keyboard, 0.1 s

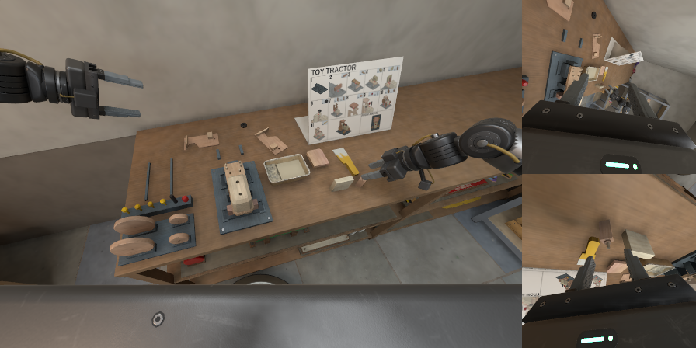R 380 542 392, -38 87 32, -65 0 -76, 53. L -319 289 435, 75 51 43, 44 -86 25, 71. Base. Head 0 55. Camera 1411, 0 82 57, 100 0 0

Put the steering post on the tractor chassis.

R> a1 f7 s1 q1
